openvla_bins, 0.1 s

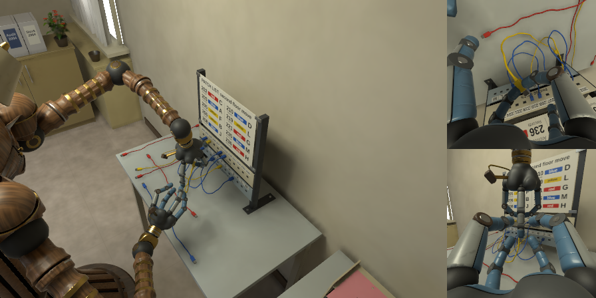R -206 183 1355, 41 -79 46, 73 58 37, 49, tips 0 -34 179, 35 0 179, 0 34 179, -35 0 179. L -136 72 1458, 12 54 83, -90 -29 32, 9, tips 0 14 162, 117 0 177, 0 -15 162, -115 0 177. Base. Camera 2049, 2 -76 -65

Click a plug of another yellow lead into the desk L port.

131 123 132 128 129 129 53 128 130 128 126 128 128 128 126 128 130 128 128 126 131 126 128 128 128 0 128 128 128 128 128 128 128 128 128 128 128 128 128 128 128
